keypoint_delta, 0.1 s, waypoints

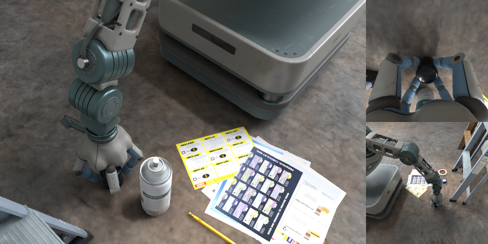R -124 703 392, 0 100 0, 95 0 31, 53, tips 0 -37 156, 35 0 156, 0 35 155, -35 0 156. Camera 741, 5 79 62, 100 -7 0

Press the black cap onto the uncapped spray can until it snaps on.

R501500500483499495514499505t500494502i510500502m500511502r490500502
